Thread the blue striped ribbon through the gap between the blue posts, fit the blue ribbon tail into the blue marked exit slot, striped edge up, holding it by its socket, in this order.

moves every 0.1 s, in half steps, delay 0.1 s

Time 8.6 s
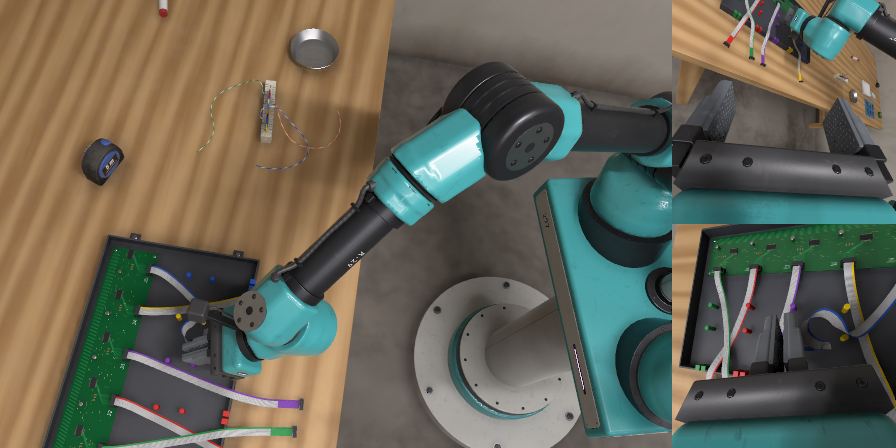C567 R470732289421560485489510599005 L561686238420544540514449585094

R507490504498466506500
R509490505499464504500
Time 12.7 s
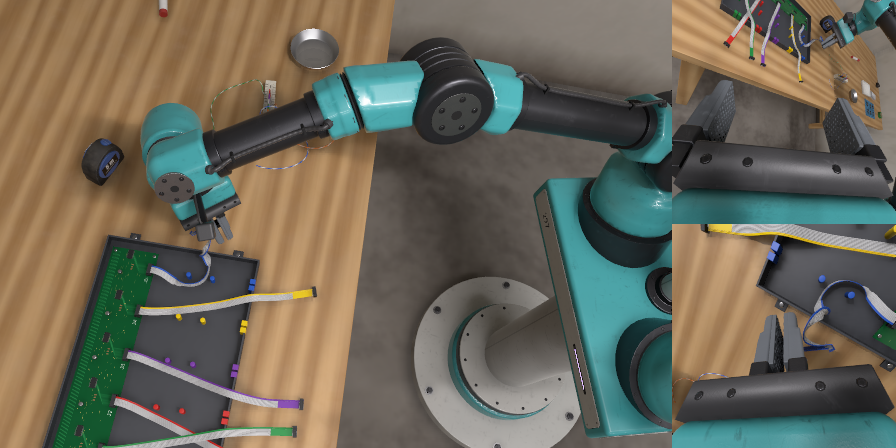C567 R478734340532588466415511449005 L561686238420544540514449585094

R501530567509464505500
R499532566507464504500
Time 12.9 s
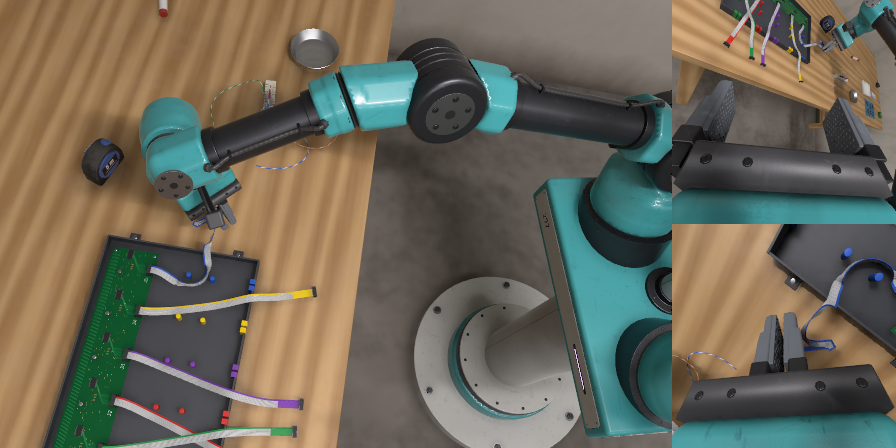C567 R478737347535590473422512438005 L561686238420544540514449585094

R499532566505466504500
R500524556506470502500
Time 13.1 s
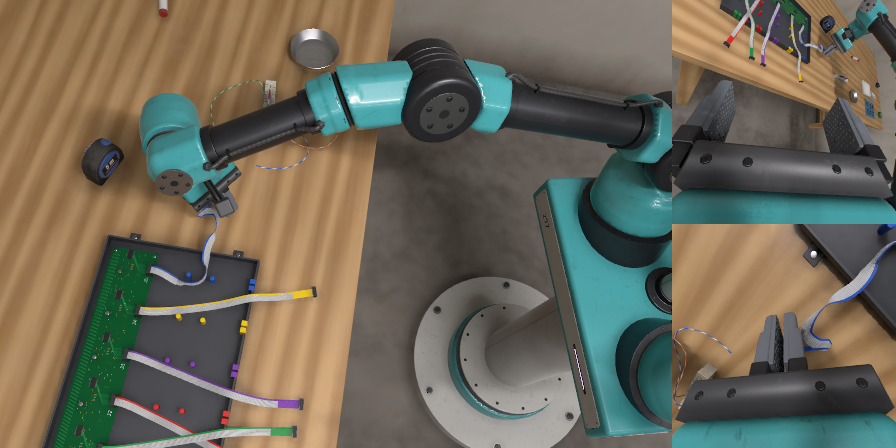C567 R478741355537591480431513428005 L561686238420544540514449585094

R500518542506478502500
R500512523504488501500
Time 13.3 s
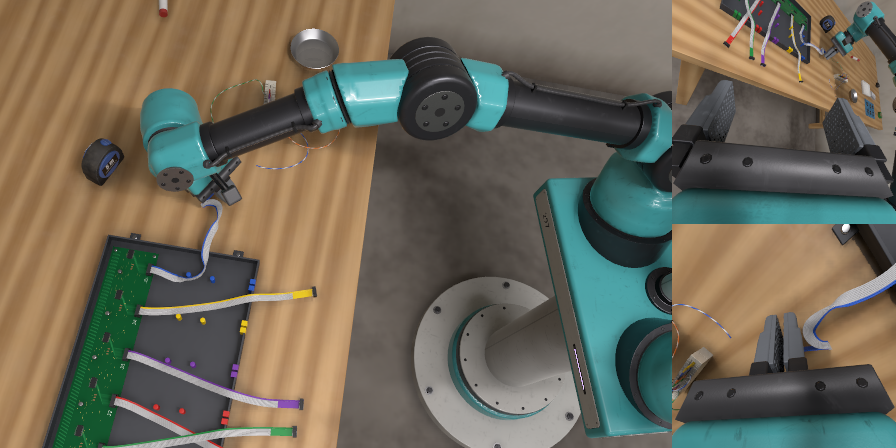C567 R478743361538591486439514422005 L561686238420544540514449585094

hold
hold
